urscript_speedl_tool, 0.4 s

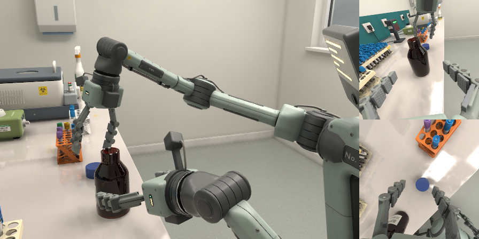R -218 311 783, -25 97 -3, 71 20 68, 75. L -91 310 565, -61 34 72, 76 0 65, 116. Camera 394, 0 30 96, 100 0 0

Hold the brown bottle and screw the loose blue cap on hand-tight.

speedl(in_tool([-0.019, 0.020, 0.087, -0.40, -0.28, -0.01]), a=5) # right
rq_move(90) # right
speedl(in_tool([0.001, 0.002, 0.142, 0.00, 0.00, 0.00]), a=5) # left
rq_move(37) # left
